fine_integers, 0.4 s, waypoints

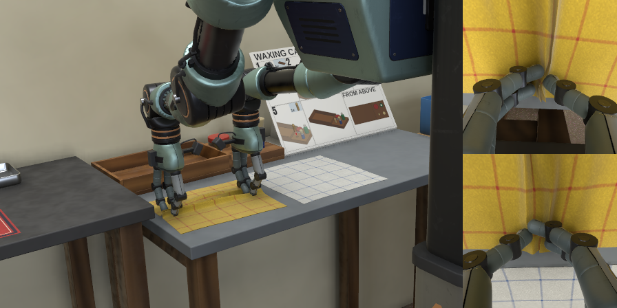R 609 -94 16, 1 0 -100, 100 2 1, 3, tips 0 -17 144, 12 -5 144, -12 12 145. L 608 101 16, 2 0 -100, -100 -1 -2, 3, tips 0 12 144, 12 -4 146, -12 -12 145. Base. Camera -564 631 510, 83 -48 -29, -52 -85 -5
60914,-9421,1592,21971,22400,72,341,0,-1668,14387,1152,-455,14410,-1151,1222,14521,60772,10076,1620,-22299,21973,-170,316,0,1236,14372,1152,-362,14573,-1152,-1218,14482,0,0,0

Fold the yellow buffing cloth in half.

60974,-9416,1846,21972,22390,76,0,0,-1319,14290,1152,-546,14355,-1152,1111,14503,60633,10046,1815,-22312,22016,-80,0,0,856,14287,1151,367,14406,-1152,-892,14486,17,-8,-3
